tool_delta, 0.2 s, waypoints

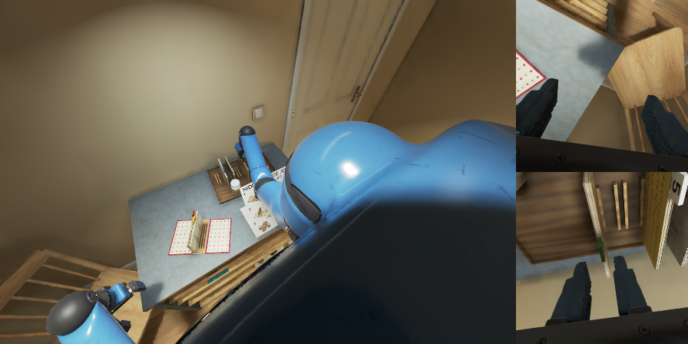R -86 720 732, -16 93 32, -90 0 -44, 28. L -431 699 36, -14 98 13, -68 0 -73, 94. Base. Head -50 50. Camera 902, 0 77 64, 100 0 0

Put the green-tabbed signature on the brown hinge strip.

R503501522 L500500500 B500500500
